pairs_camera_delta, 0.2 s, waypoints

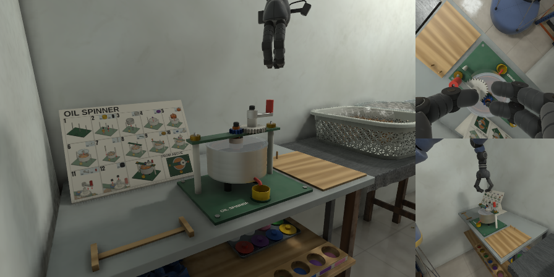R 194 -202 678, 5 98 20, -39 20 -90, 15, tips 0 -20 159, 15 18 160, -15 18 160. Base. Camera 353, -4 -97 -25

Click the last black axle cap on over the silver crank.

done
